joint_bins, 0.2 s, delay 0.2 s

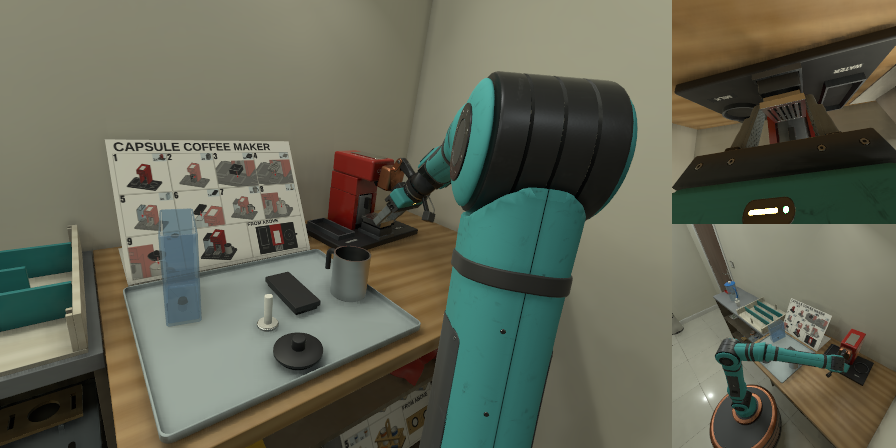R joints 53 7 99 37 55 -69, 591 -529 937, 62 0 -79, 2 100 1, 57. Camera 28 239 1250, 66 -67 -34, -68 -73 9

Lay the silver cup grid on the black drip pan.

128 128 129 129 127 127 110
